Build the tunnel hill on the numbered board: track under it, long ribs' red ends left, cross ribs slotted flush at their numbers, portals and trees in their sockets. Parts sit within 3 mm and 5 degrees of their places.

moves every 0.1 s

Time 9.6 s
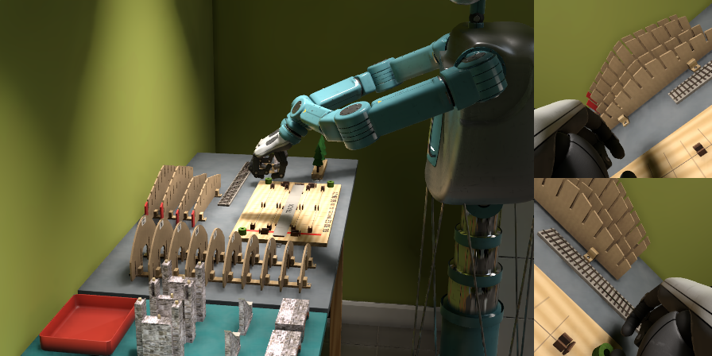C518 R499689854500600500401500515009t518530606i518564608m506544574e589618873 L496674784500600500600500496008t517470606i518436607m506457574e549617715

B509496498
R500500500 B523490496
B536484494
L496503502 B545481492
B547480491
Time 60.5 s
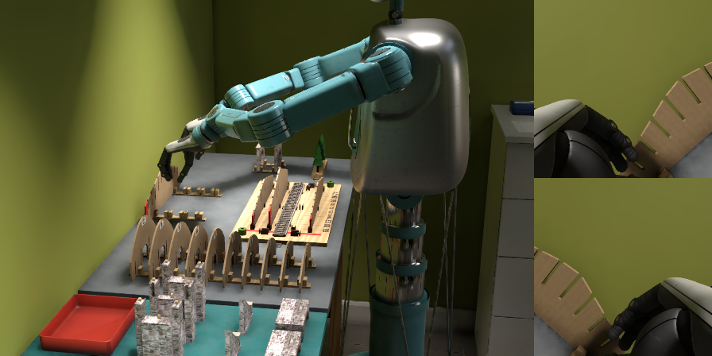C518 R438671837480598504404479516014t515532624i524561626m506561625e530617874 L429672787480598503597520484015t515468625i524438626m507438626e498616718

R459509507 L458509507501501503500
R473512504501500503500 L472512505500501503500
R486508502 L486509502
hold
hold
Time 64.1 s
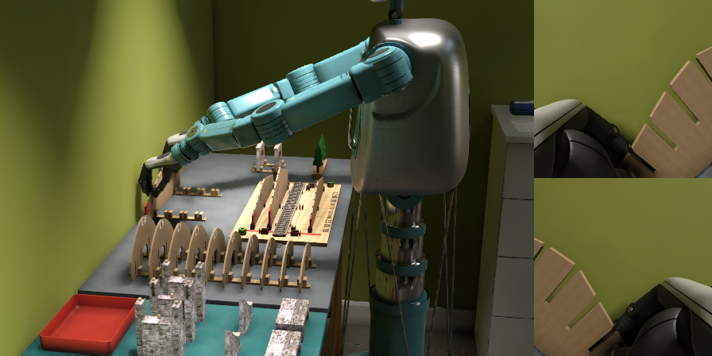C518 R425682839476597504404476517000t515539624i525554626m506554626e525620857 L416684789477597504596524483000t515462625i524446625m506446625e500620733

R500485500 L499484500
R501479499 L499478500m499504498e494488490
R509475499500501500500e502490523 L507475500
R524473499500502499500t501511496m500496498 L520473500500502499500
R538476499499503498500i499493498 L533476499500503498500
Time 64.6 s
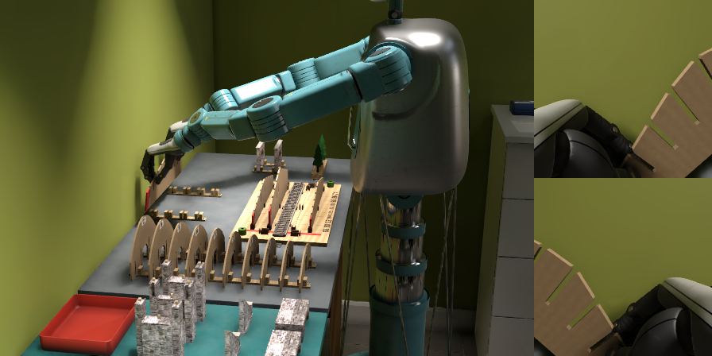C518 R429671839476597505405476518000t515539624i524553626m506554625e527616867 L419673789477597504595524482000t515461624i524446625m506446625e497615725

R547481499499503498500 L540480499499504498500
R550486499499504498500e519500534 L543484500499504498500e501496471
R551487499499504497500e517499529 L544486500499504498500e502495475
R551487498500504497500e516499524 L544486500500504497500e503496479
R551487498500504497500e516499521 L544486500500504497500e503497482
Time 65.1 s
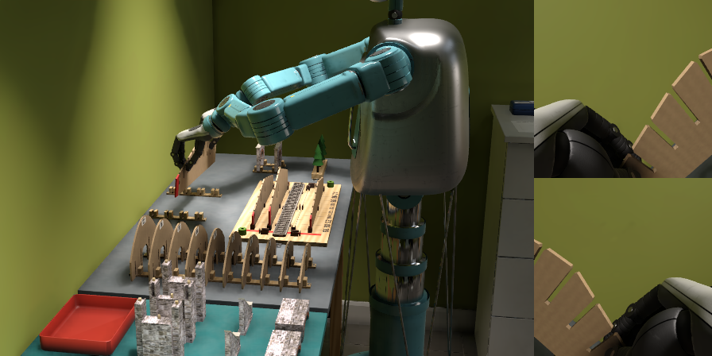C518 R455662838479598505406479525000t515539624i525553626m506554625e537616885 L442664788480598505595521475000t515461624i524446625m506446625e498614710

R551487498499504497500e515499518 L544486500499504497500e502497485
R551486499499504497500e514499516 L544486500499504498500e502497488
R551486499500504497500e512500513 L544486501499504498500e502497490
R551487498500504497500e510500510 L544486501499504497500e501497493
R551487498499505497500e508501508 L544487500499504497500e500498496
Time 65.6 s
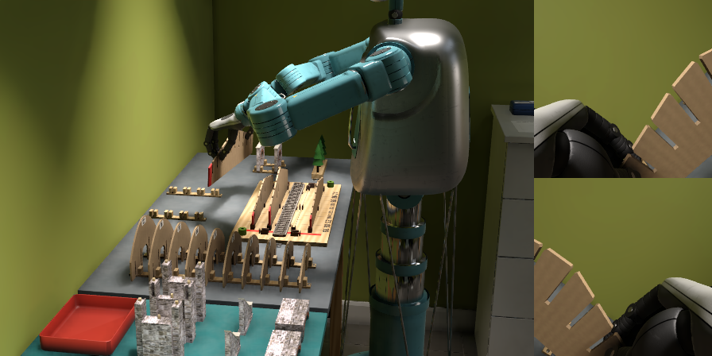C518 R482654837483598505407482532000t515539624i525553626m506554625e545616893 L465656788484598505593517468000t515461624i524446625m506446625e499612704

R551487499499505497500e507501506 L544486501499504498500e500498498
R546488499500504497500 L540488501499504498500e499499501
R537490499 L533490501499503498500e499499503
R524495499500502498500 L521494500499502498500
R511498500 L509497500
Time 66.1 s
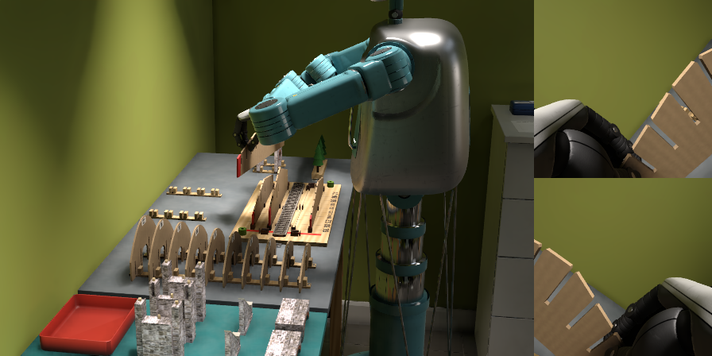C518 R504649836486599505409485538000t516539624i525553626m506554625e547617895 L484650788487599505591514462000t515461624i524446625m506446625e499612704

L502500500
hold
hold
B496499504
B485495516
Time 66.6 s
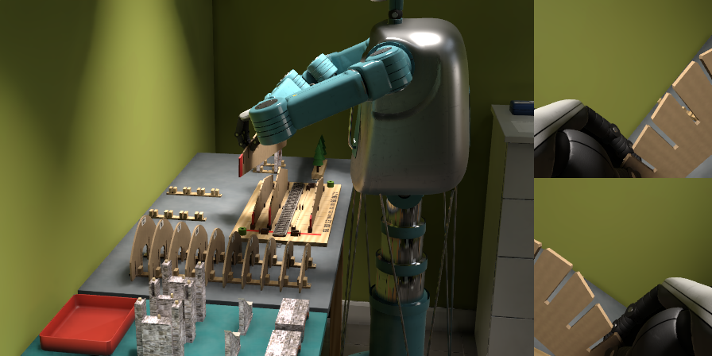C518 R504649835487599505409486538000t516539624i525553626m506554625e547617894 L485650788487599505592514462000t515461624i524446625m506446625e499612704

Rm500497499 B470490531
B458486543
B452483549
R501500500 B453483549
B460486543
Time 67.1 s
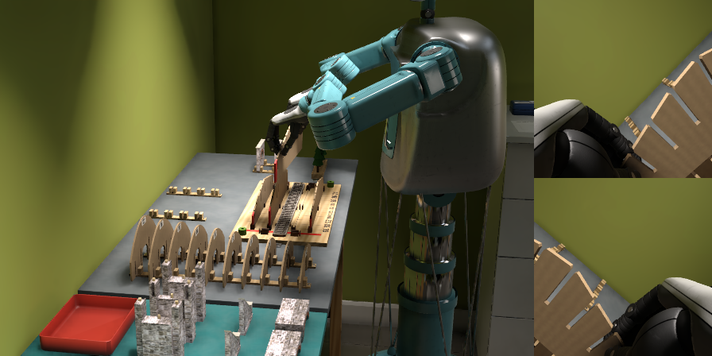C518 R520649825486599503404486523000t516539624i525553626m506554625e552617890 L508650775486599503596514477000t515461624i524446625m506446625e536612694

B471490531
B486495515
hold
hold
hold
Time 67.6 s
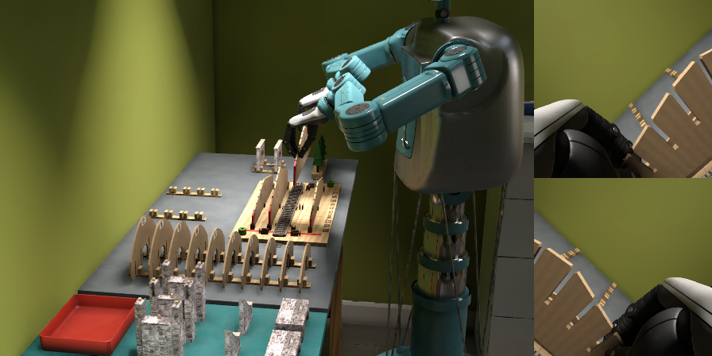C518 R526649821486599502403486517000t516539624i525553626m506554625e554617888 L516650771487599502598514483000t515461624i524446625m506446625e549612692

hold
hold
hold
R499513500 L499514500
R499528499 L500528499
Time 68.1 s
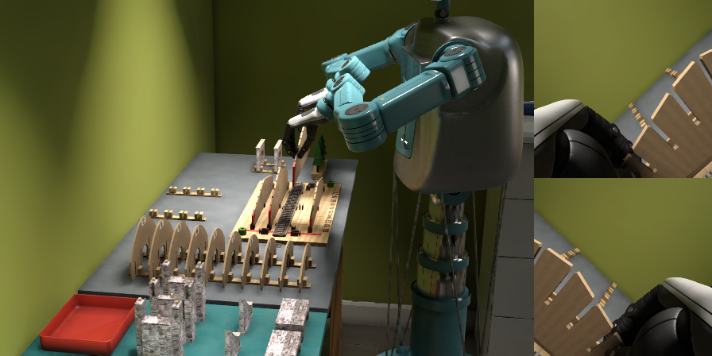C518 R526651821486599502403486517000t516539624i525553626m506554625e555618888 L516652771486599502598514483000t515461624i524446625m506446625e550613692

R499541499 L500541499
R499547499e512515502 L498547499e510520500
R499543500 L499543499e509517501
R499532500500499500500 L499532499e507513501
R500519500 L500520500e505508501
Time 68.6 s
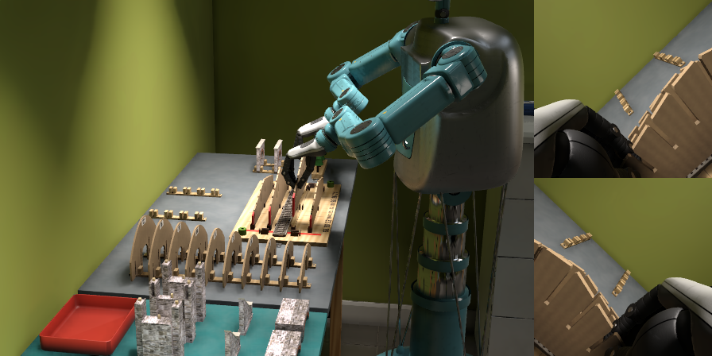C518 R525672821486599502402486517000t516539624i525553626m506554625e560625889 L516673770487599502598514483000t515461624i524446625m506446625e554622692

R500509500 L500510500
R500505500 L500504500
R500503500 L500502500
hold
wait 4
R499499500
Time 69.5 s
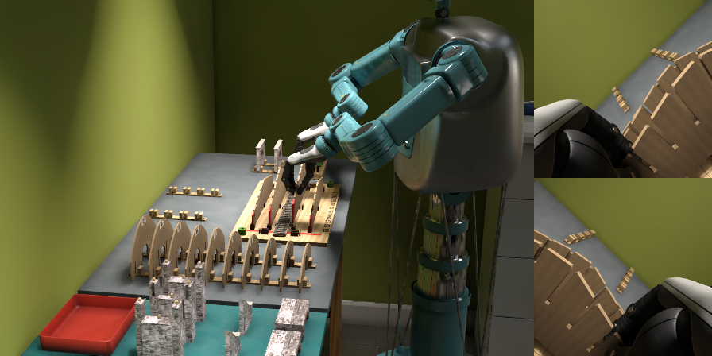C518 R525675821486599502402486517000t515539624i525553626m506554625e561626889 L516676771486599502598514483000t515461624i524446625m506446625e555623692

hold
hold
hold
R500505501500500499500 L500505501500499499500
R500511503499500498500 L500511502500499498500
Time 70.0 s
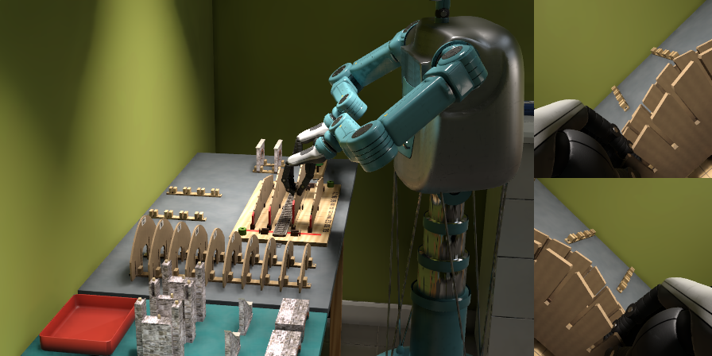C518 R525676821487599502402487517000t515539624i525553626m506554625e561626889 L516678771487599502598513484000t515461624i524446625m506446625e555624693

R500515502 L500515502
R500515501 L501515501
R500510500 L501510500
R500504500t502511496i497492497
hold
hold
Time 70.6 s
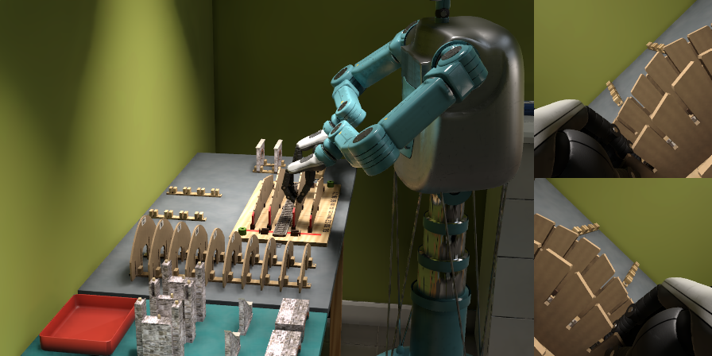C518 R525681822488599501402488517000t516539624i524553626m506554625e563628889 L516683771488599502598512484000t515461624i524446625m506446625e556626694

Rt501506499i499496499m500499500 Lt500494498i499503499m500502499
Rt499500500i501500500m500500501 Lt501500500i500501500m500501500
Rt500499500i501501500m500501500 Lt500501500i500499500m500499500
Rt500499500i500502500m500502500 Lt500502500i500498500m500498500
Rt500498499i500503499m500503499 Lt500502500i500497500m500497500
Rt500497500i500503500m500503500 Lt500503500i500497500m500497500
Rt500493500i500508500m500506500 Lt500505500i500494500m500494500
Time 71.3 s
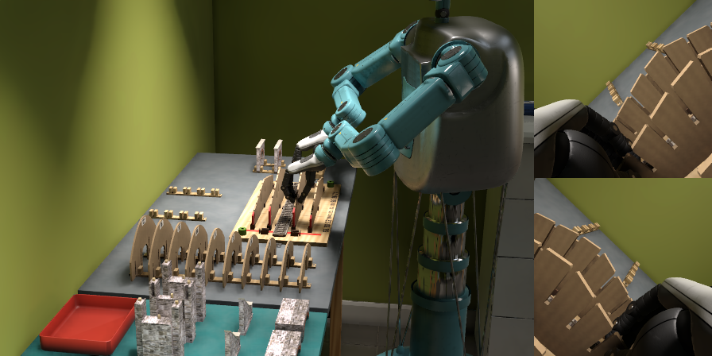C518 R525681822488599501402488517006t515536624i525556626m506557625e563628889 L516683771488599502598512484006t515464625i524443626m506443625e556626694

Rt500495500i499506500 Lm500496500
Rt500497500
hold
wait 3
L499500500i499500500
hold
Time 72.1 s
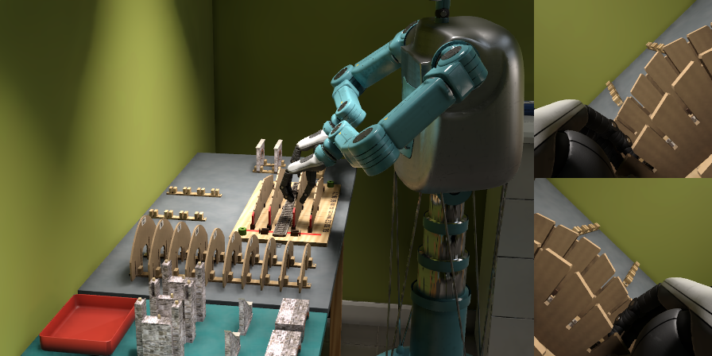C518 R525681822488599501402488517016t515531624i524562626m507562625e563628889 L516683771488599502598512484014t515468625i524438626m506439625e556626694

L499500500
hold
hold
R500491500 L500491500
R500481500 L500480500
R500473500 L500471500e491485497
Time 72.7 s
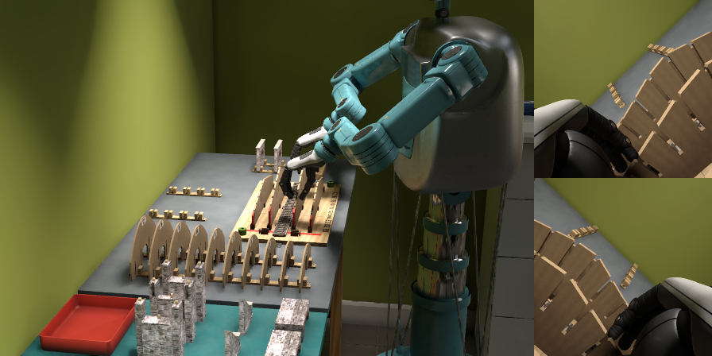C518 R525677822488599501402488517016t515531624i524562626m507562625e562627890 L516679771488599502598512484014t515468625i523438626m506439625e556625693

R499469502t500498500i500502500m500503500 L500468497
R492470515501498499500t500495500i500505500m500505500e497478515 L500476482499500499500
R484474529500497498500m500505500e507469529 L501486466
R478480539500496497500 L501497454500500499500
R475484544500495496500 L501504449500500499500
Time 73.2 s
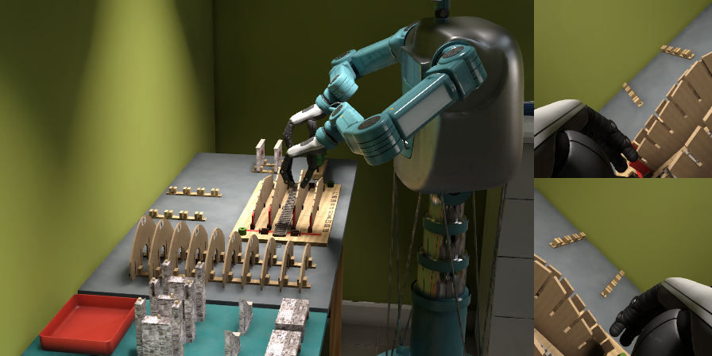C518 R519663832490600501401490513025t515527624i524567626m507567625e565615900 L516668759489599501598511484014t515468625i523438626m506439625e559616681

R474487546500495497500 L502509447
R473487547500495497500 L502509448500501499500
R474488547500495497500 L501509448e535479467
R474487547500496497500 L501509447500500499500
R474488547500496497500 L501508447500500498500
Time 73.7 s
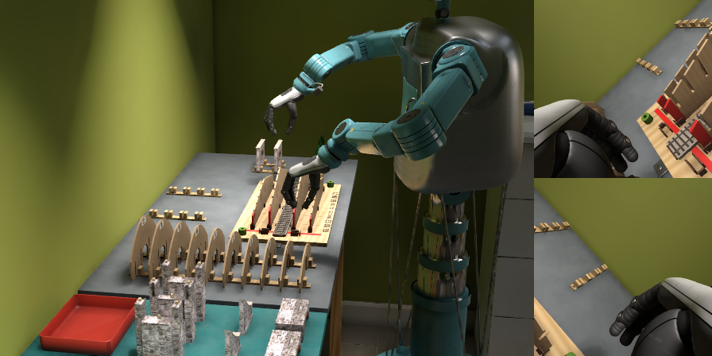C518 R506656857497600501400497504026t515527624i524567626m507567626e578601914 L517673731490600501598510483014t515468625i523438626m506439625e577607662

R475488545500495497500 L502508447
R479490537500496498500 L501508447
R485493527500497499500 L501509447499500499500
R492496514 L501509447
R497499505 L501508450500500499500
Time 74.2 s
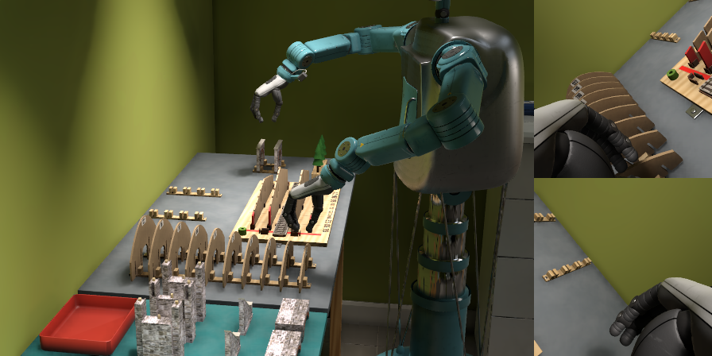C518 R497652874500600500400500497026t515527624i524567626m507567626e581597916 L517678702493600501598507482014t515468625i523438626m506439625e593599654

L501507459
L501504470
L501502483
hold
hold
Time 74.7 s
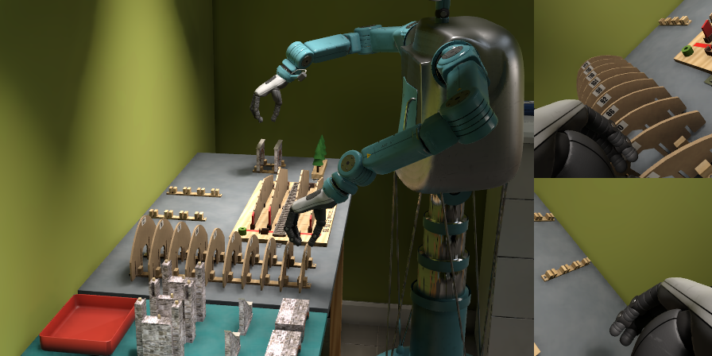C518 R497652874500600500400500498026t515527624i524567626m507567626e581597916 L517680689493600501598507482014t515468625i523438626m506439625e598596652

hold
hold
L500508500
L500516501
L500519501
L500516500t500496500i500503500m500502501
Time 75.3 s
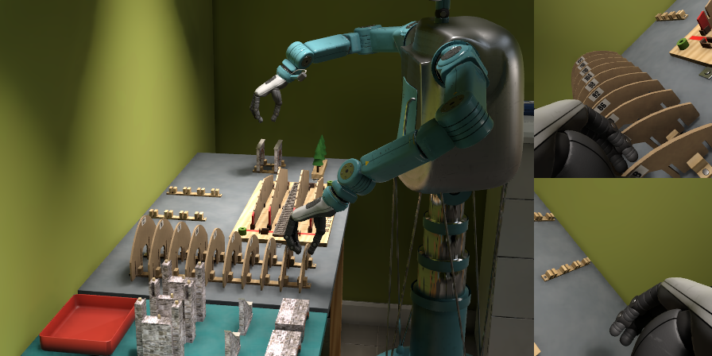C518 R497652874500600500400500498026t515527624i524567626m507567626e581597916 L517686689493600501598507482014t515468625i523438626m506439625e596598653

L500510499t500494500i500505500m500504501
L500504500i500506500m500504500
Lt500495500i500506500m500506500
Lt500495500i500506500m500506500
Lt500495500i500506500m500505500
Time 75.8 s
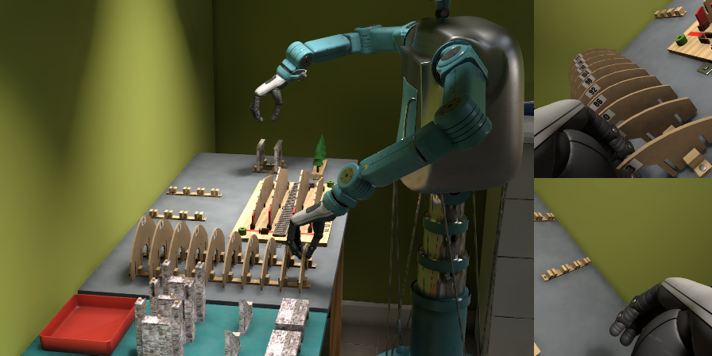C518 R497652874500600500400500498026t515527624i524567626m507567626e581597916 L517687689493600501598507482001t515462625i524445626m506445626e596600654

Lt501497499i500502499m500501499
Lt501493497i499503498m500502498
L500498500t501489495i498505497m500504497
L500492500t502487495i499503497
L500485500m500502499
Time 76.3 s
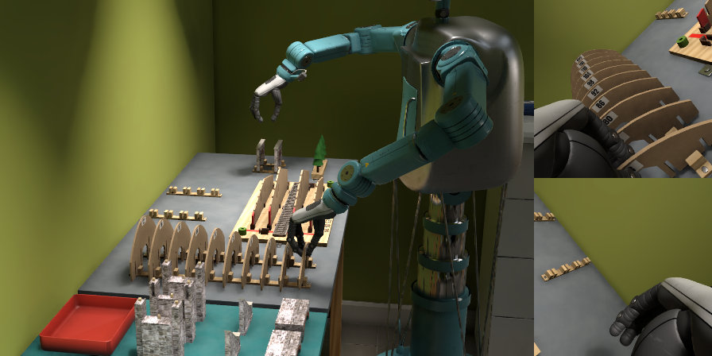C518 R497652874500600500400500498026t515527624i524567626m507567626e581597916 L517685689493600501598507483000t515461624i523447626m507447625e596599653

L500479501
L499472505500503500500i499505498
L498464513500509499500t501490497m499504498
L497464521500514499500
L495470527500517500500
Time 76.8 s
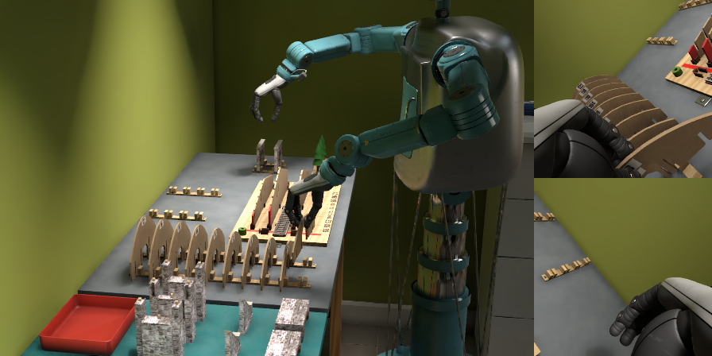C518 R497652874500600500400500498026t515527624i524567626m507567626e581597916 L517669695494600502595506468000t515460624i524446626m506446625e599594652

L494479529500518500500
L494488530500519500500e484500503
L495494530501519500500e481500504
L495497529500519500500
L495498529500519500500
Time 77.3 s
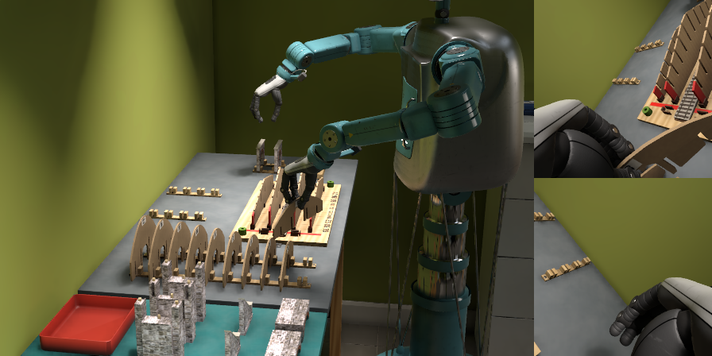C518 R497652874500600500400500498026t515527624i524567626m507567626e581597916 L514664711495600504578506438000t515460624i524446626m506446625e591594654

L494499529500519500500
L494500529500519500500
L495501530500519500500
L495501530500519500500
L495501529500518500500
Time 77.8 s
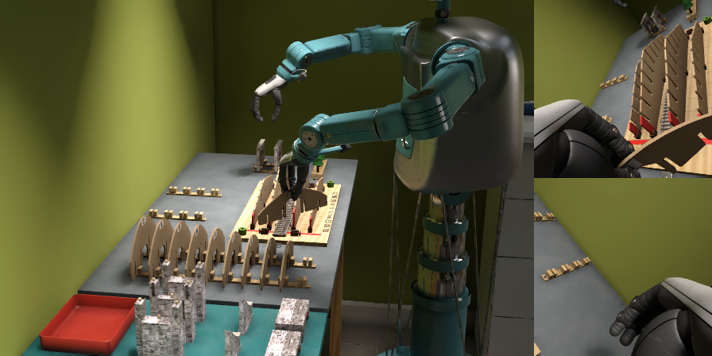C518 R497652874500600500400500498026t515527624i524567626m507567626e581597916 L511664727496600505552506415000t515460624i524446626m506446625e578597659

L495501529500518500500
L495501529500519500500
L494501529500519500500
L494500530500519500500e473505521
L495501530500519500500e473504523
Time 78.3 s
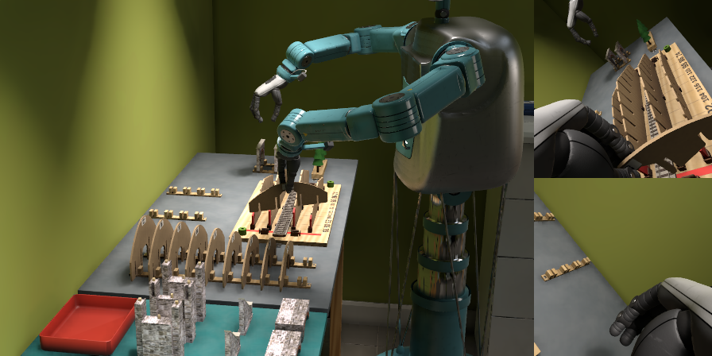C518 R497652874500600500400500498026t515527624i524567626m507567626e581597916 L509664743499600506520506402000t515460624i524446626m506446625e564601669

L495500529500518500500
L495501529500518500500
L495501529500518500500
L495501526500516500500
L496502521500513500500
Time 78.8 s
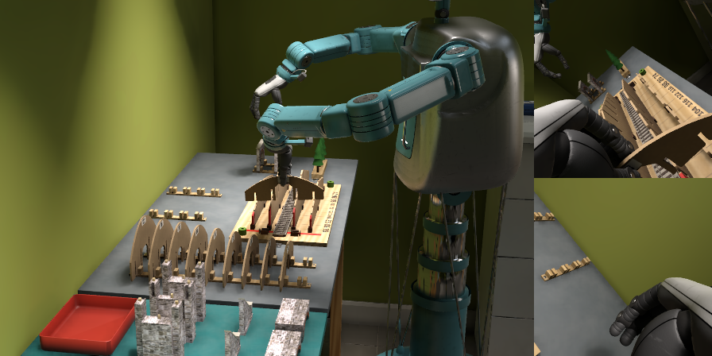C518 R497652874500600500400500498026t515527624i524567626m507567626e581597916 L506665758501600506488506401000t515460624i524446626m506446625e552604683

L497503513500508500500
L499504505500504500500
L500504501
L500504500
hold
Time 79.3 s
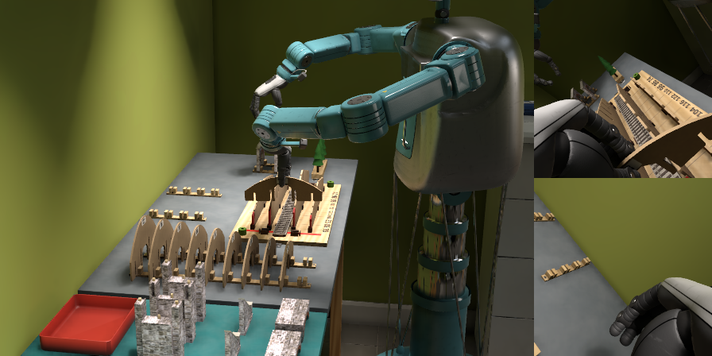C518 R497652874500600500400500498026t515527624i524567626m507567626e581597916 L506667760501600506482506402000t515460624i524446626m506446625e550606688

hold
hold
L501504499501499503500
L501508499503498506500
L501512499
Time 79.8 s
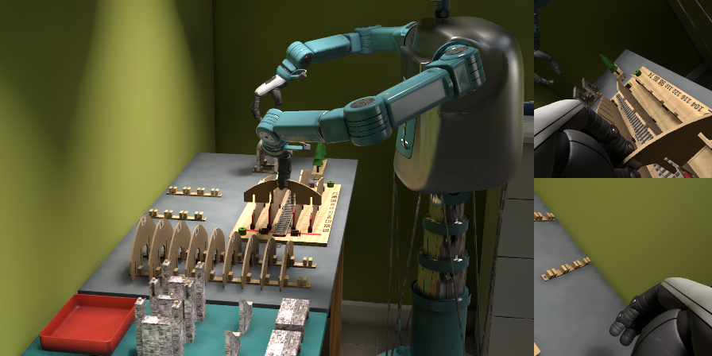C518 R497652874500600500400500498026t515527624i524567626m507567626e581597916 L506669760496600509484508402000t515460624i524446626m506446625e551607686

L501515500
L500518500t502490497i499506497m500503499e500506503
Re500496500 L500519500e500506504
L500518500
L500516500
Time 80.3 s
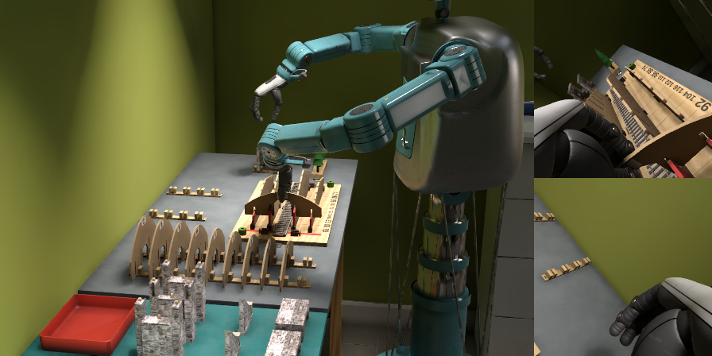C518 R497652874500600500400500498026t515527624i524567626m507567626e581596916 L506678760496600509484508402000t515460624i524446625m506445625e552611688

L500511500
hold
hold
hold
L500504500
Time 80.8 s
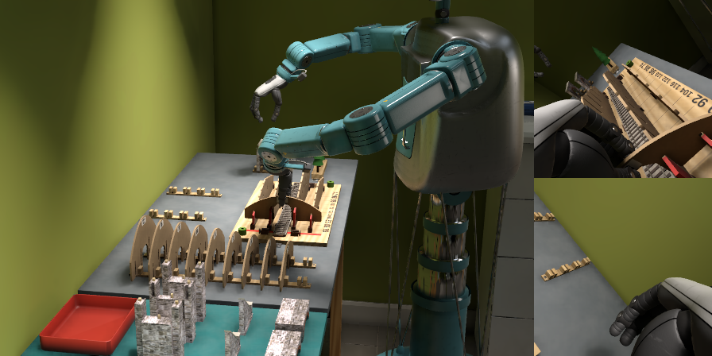C518 R497652874500600500400500498026t515527624i524567626m507567626e581596916 L506680760496600509484508402000t515460624i524446625m506445625e552613688

L500507500
L500506500
hold
hold
hold
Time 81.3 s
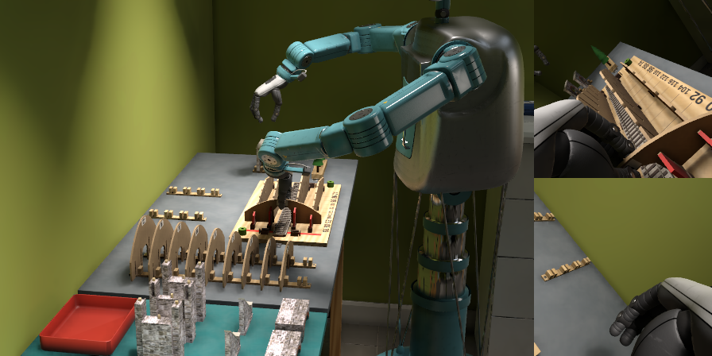C518 R497652874500600500400500498026t515527624i524567626m507567626e581596916 L506682760496600509484508402000t515460624i524446625m506445625e552614689

L500504500
L500508500
L500510500
L500509500
L501506500
